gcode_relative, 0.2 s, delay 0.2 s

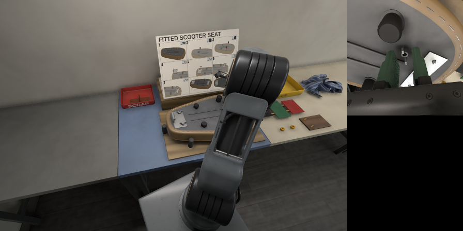R 378 -344 115, 0 1 -100, 40 -92 -1, 24. Base. Camera 9 133 647, 58 -28 -77, -43 -90 0

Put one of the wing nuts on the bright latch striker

G91 G1 X0.0 Y0.0 Z0.0 A0.0 B0.0 C0.0 S0.0
